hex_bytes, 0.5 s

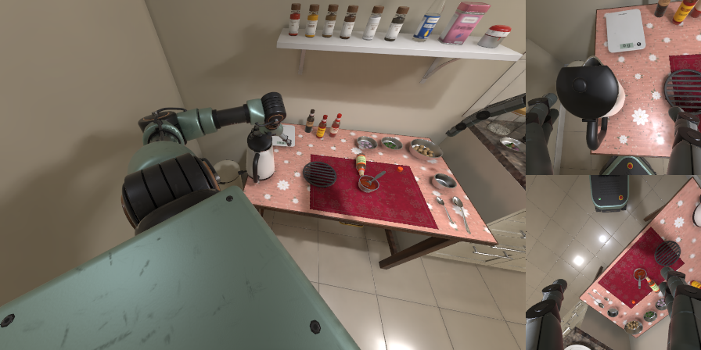R 462 232 256, 0 100 0, -57 0 82, 126, tips 0 -75 146, 12 74 147, -12 74 147. L 31 493 596, 0 89 46, 97 12 -23, 126, tips 0 84 139, 12 -82 141, -12 -83 141. Camera 750, 0 78 63, 100 0 0

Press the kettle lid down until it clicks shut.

8008008008008008000008008008008008008008008008009BB81DAE173A98A6B90008008277F98007BC7E78007BF7E8
